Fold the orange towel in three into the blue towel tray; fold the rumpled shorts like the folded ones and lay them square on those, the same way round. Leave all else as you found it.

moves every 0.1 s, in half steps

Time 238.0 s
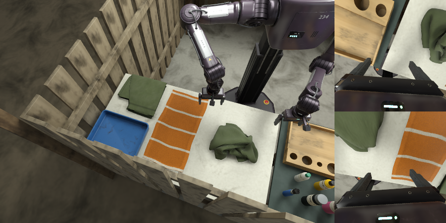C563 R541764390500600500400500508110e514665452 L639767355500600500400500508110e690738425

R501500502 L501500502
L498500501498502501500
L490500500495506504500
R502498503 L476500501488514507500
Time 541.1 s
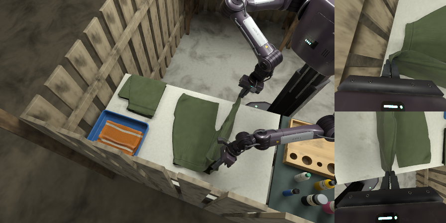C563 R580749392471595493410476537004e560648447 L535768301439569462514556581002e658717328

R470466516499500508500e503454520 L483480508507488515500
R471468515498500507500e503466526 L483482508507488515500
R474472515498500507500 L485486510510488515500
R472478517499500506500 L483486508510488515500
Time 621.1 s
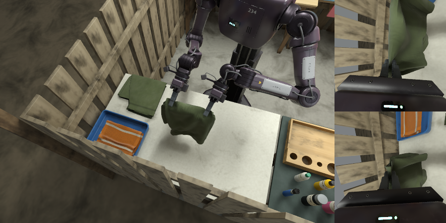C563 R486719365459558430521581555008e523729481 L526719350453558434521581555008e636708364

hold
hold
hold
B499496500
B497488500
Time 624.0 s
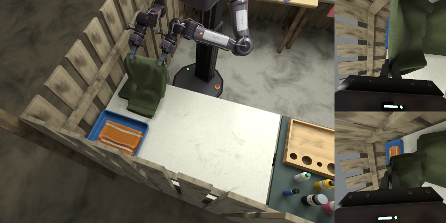C563 R431719443459558430521581555008e468729559 L471719428452558434521581555008e581708442

hold
hold
L501500502
hold
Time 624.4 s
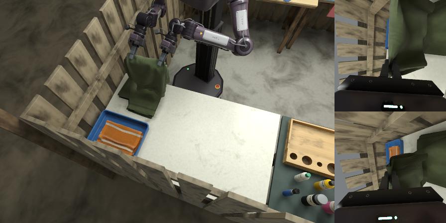C563 R431719443459558430521581555008e468729559 L471719428452558434521581555008e581708442

R497500500 L497500500
R492502493 L492502493
R487504490 L487502490
R484504487 L484504487
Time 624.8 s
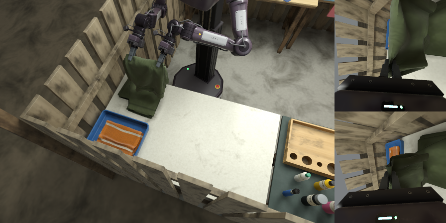C563 R429720441459559430521581555008e469729557 L469719426453558434521581555008e580707441

R480502485 L483504485
R479502483 L482502484498500501500
R479504483 L479504483
R476506483498500501500 L478506479
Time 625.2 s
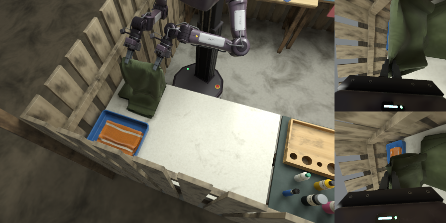C563 R424721437459558430521581555008e471729553 L464721422452557433521581555008e576706439

R475506479 L477506480
R474504480 L475504479498500501500
R474504480496500501500 L475504479
R473506478 L475504479497500500500
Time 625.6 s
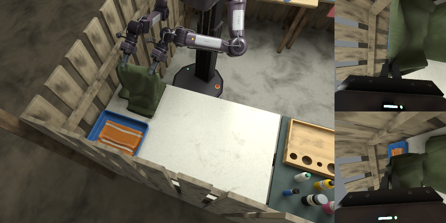C563 R418722432459557429520582554008e472728547 L458722416452557433521581555008e572704438

R473504478 L475506479
R473504478 L474506477498500501500
R474506477 L476506476
R474506480498502501500 L477506477498500501500
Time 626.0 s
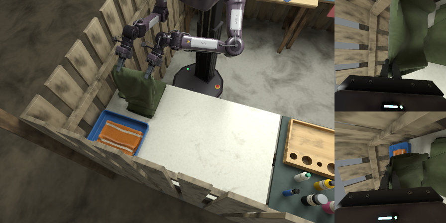C563 R412724426459557429520582554008e471725542 L452724411452556433520582554008e568701436

R474504480e484488482 L475506479
R475504481 L477504480
R475504481498500501500 L478504482498500501500
R478504482 L480504480
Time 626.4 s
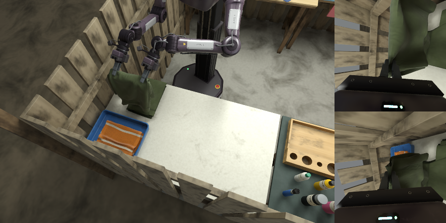C563 R407725421459557429520582553008e469723537 L447725406452556432520582553008e563699435

R480504485498500501500 L484504482
R482502486 L485502484497500500500
R483502488498500501500 L486502486
R484500490 L487502490
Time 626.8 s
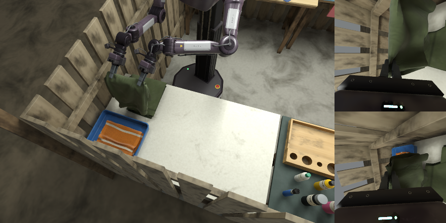C563 R402726417458556428520582553008e467720534 L443726402452555432520583552008e560697434

R491502495 L492502493
hold
R500498503
hold
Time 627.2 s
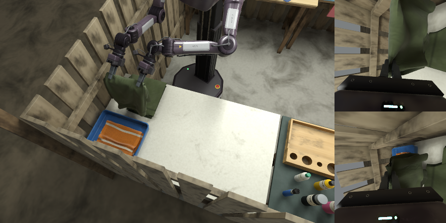C563 R401726417458556428520582553008e466719533 L442726401452555432520583552008e558697434

hold
hold
hold
hold
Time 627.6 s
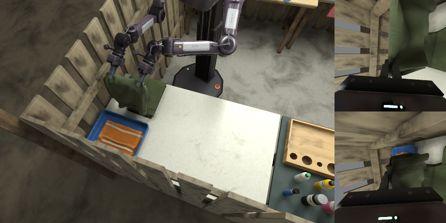C563 R401726416458556428520582553008e466719533 L442726401452555432520583552008e558697434

hold
hold
hold
hold
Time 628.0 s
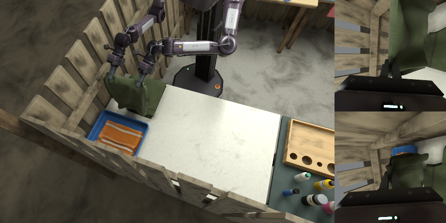C563 R401726416458556428520582553008e466719533 L442726401452555432520583552008e558697434

hold
hold
hold
hold
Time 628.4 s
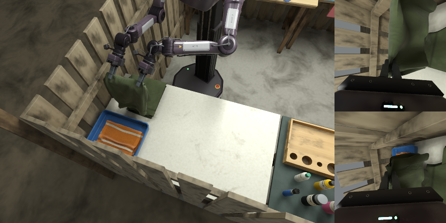C563 R401726416458556428520582553008e466719533 L442726401452555432520583552008e558697434

hold
hold
hold
hold
hold
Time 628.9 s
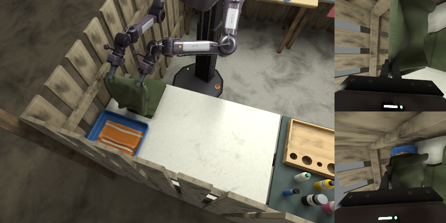C563 R401726416458556428520582553008e466719533 L442726401452555432520583552008e558697434

hold
hold
R499508498 L502508499
R498516494498502501500 L501516494
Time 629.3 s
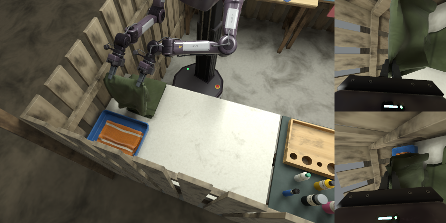C563 R401727416458556428520583553008e466719533 L442727401452555432520583552008e558697434

R498520494 L499520493498498501500
R498520494498500501500 L499520493
R498520497 L501518494
R499518498498500501500 L501518494497500500500
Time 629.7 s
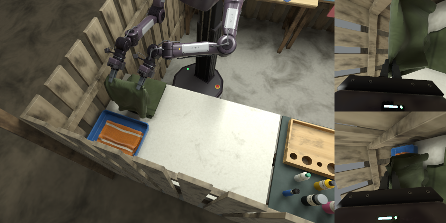C563 R401732414458555428520583552008e466719532 L441731399452555432519583552008e558696434

R499518498 L502518496
R499518498498500501500 L502518499
R500516500 L502518499
R500518503 L503518500498500501500
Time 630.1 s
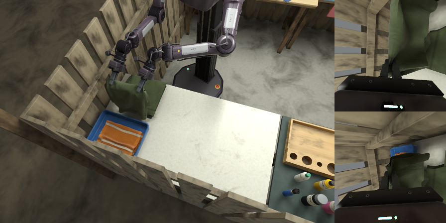C563 R400736413458555428519583552008e466719532 L441735398452554431520583552008e557696434

R501516504497500500500 L504518502
R501516504 L504518502
R501516504498502501500 L504516502
R501516504 L504516505497500500500
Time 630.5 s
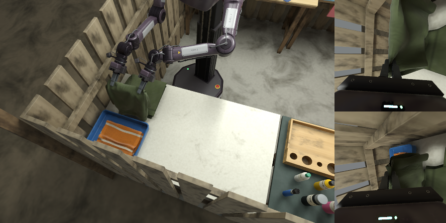C563 R400739414458554427520584551008e467719533 L441739398451553431519584551008e557696434

R502514506498500501500 L505516506
R503512508e495504509 L505516506
R502514509498500501500 L505516506497498500500
R502514509 L503514508
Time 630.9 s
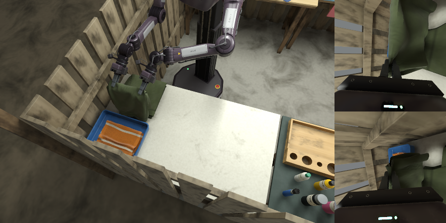C563 R401743415458553427519584550008e467720534 L441743399451552430519584550008e557696434

R502514509498500501500 L503512508
R502512509497500502500 L506512508498500501500
R503512510 L507514512
R506512513 L507512512
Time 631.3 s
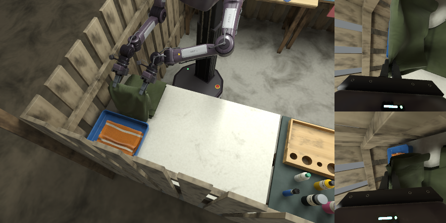C563 R401746416457552426518585549008e468722536 L442746401451551430518585549008e557696434

R505510516 L506512513
R505510516 L507510515497500500500
R505512516497502500500 L508510517
R505510516 L508508514
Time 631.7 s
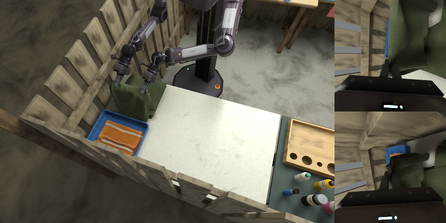C563 R402749419457552426519585549008e470724539 L443749404451551429519585549008e557697434

R503504510498500501500 L506506511
hold
R500498503
hold
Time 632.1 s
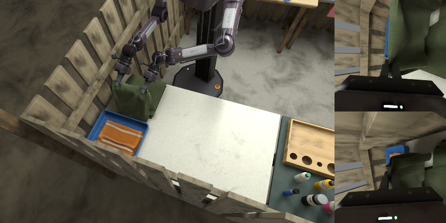C563 R403750420457551426518585548008e470724540 L443749405451551429519585549008e557697434

hold
hold
hold
hold
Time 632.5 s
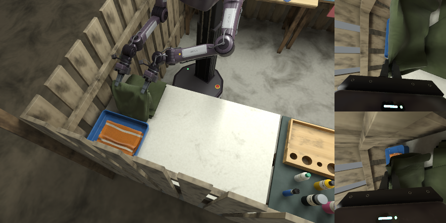C563 R403750420457551426518585549008e470724540 L443749405451551429519585549008e557697434

hold
hold
hold
hold
